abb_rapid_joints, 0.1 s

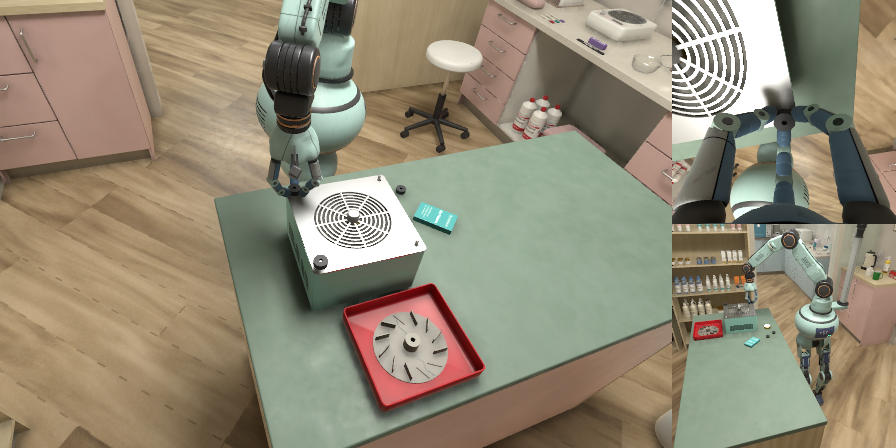R joints 118 36 97 5 49 104, -249 -470 1006, 0 0 -100, -71 71 0, 19, tips 0 -18 147, 15 9 146, -15 9 146. Torso joints 318. Base. Camera -414 -1051 1560, 28 62 -74, 94 -34 7
MoveAbsJ [117.8,36.2,96.6,5.3,49.4,103.6], vmax, fine, tool0;
g_MoveTo 19.1;
Set_thumb [0.0,-17.7,146.5];
Set_index [15.2,9.0,146.1];
Set_middle [-15.1,8.6,146.3];
Set_torso [317.5];
Set_base [0.0,0.0,0.0];

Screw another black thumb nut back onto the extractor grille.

MoveAbsJ [117.8,36.2,96.7,5.3,49.2,133.6], vmax, fine, tool0;
g_MoveTo 4.4;
Set_thumb [0.0,-6.1,141.6];
Set_index [1.2,0.8,138.6];
Set_middle [-1.2,0.1,138.8];
Set_base [-0.1,0.0,0.0];
